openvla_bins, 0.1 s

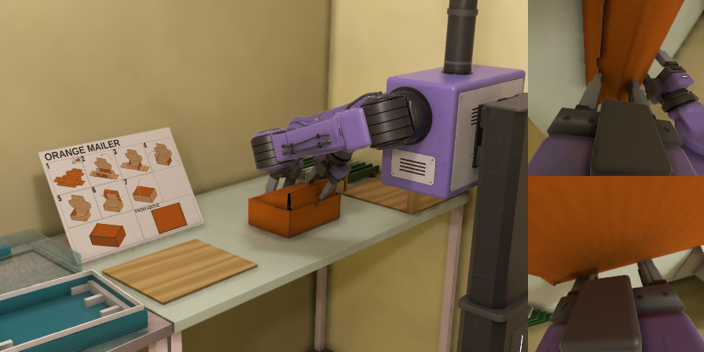R 39 60 2176, -31 90 31, -64 4 -77, 69. L 154 32 2044, -35 65 68, -60 -71 37, 50. Base. Camera 1554, 1 -96 -29

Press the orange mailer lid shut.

128 128 128 128 128 128 188 129 132 128 124 129 124 134 128 128 128
